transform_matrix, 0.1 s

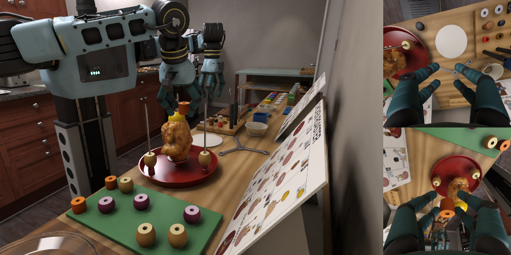R 491 -32 1046, -14 32 -94, -91 -42 0, 35, tips 18 -26 131, 19 26 131, -19 21 133, -19 -22 133. L 397 267 1021, 0 0 -100, 7 100 0, 27, tips 18 21 131, 19 -22 131, -19 -21 131, -19 21 131. Base. Camera 856 -477 1197, -57 75 -34, 80 60 -2
right matrix: 0.393 -0.908 -0.144 0.491 -0.850 -0.419 0.321 -0.032 -0.352 -0.004 -0.936 1.046; gripper: 0.035; thumb: 0.018 -0.026 0.131; index: 0.019 0.026 0.131; middle: -0.019 0.021 0.133; ring: -0.019 -0.022 0.133
left matrix: -0.997 0.074 0.000 0.397 0.074 0.997 0.002 0.267 0.000 0.002 -1.000 1.021; gripper: 0.027; thumb: 0.018 0.021 0.131; index: 0.019 -0.022 0.131; middle: -0.019 -0.021 0.131; ring: -0.019 0.021 0.131
base: 0.000 0.000 0.000

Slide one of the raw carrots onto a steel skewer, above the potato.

right matrix: 0.402 -0.904 -0.143 0.506 -0.844 -0.426 0.326 0.019 -0.356 -0.010 -0.935 1.082; index: 0.019 0.025 0.131; middle: -0.019 0.017 0.132; ring: -0.019 -0.017 0.132
left matrix: -0.997 0.074 0.000 0.397 0.074 0.997 -0.001 0.267 0.000 -0.001 -1.000 1.021; gripper: 0.026; thumb: 0.018 0.021 0.132; index: 0.019 -0.021 0.132; middle: -0.019 -0.021 0.132
